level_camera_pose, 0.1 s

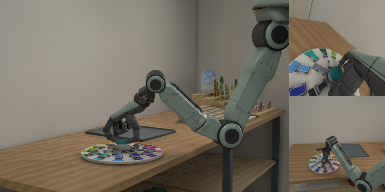R -82 320 1506, 0 100 0, -93 0 36, 30, tips 23 23 129, 22 90 130, 8 55 75, -13 51 67. Base. Camera 364, 0 10 100, 100 0 0
R479580627500600500407500536030t500500500i500500500m500500500r500500500 B500500500

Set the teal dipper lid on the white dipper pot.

R479578627500600500407500536030
